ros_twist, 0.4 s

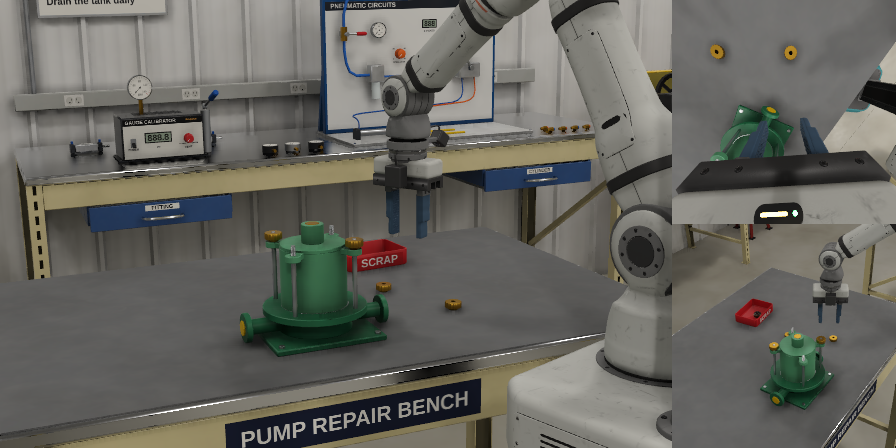R 557 -26 168, 0 0 -100, -98 -19 0, 46. Camera -557 1069 544, 74 -63 -23, -65 -76 -2

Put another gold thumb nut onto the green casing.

twist: {linear: {x: -0.011, y: -0.194, z: -0.160}, angular: {x: 0.00, y: 0.00, z: 1.65}}
gripper: {position: 0.046}
